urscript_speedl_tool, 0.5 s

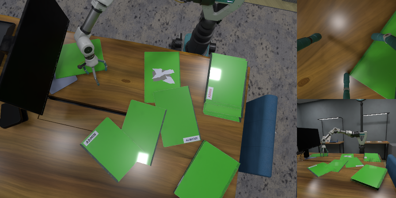R -334 1395 517, 3 97 -24, -20 24 95, 125, tips 0 -69 200, 60 34 200, -60 35 200. Base. Camera 1418, 1 97 25, 100 -1 0

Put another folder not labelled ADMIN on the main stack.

speedl(in_tool([-0.043, 0.139, -0.034, 0.00, -0.07, -0.31]), a=5)
rq_move(71)
set_thumb([0.000, 0.000, 0.000])
set_index([0.000, 0.000, 0.000])
set_middle([0.000, 0.000, 0.000])
set_base([0.000, 0.000, 0.000])
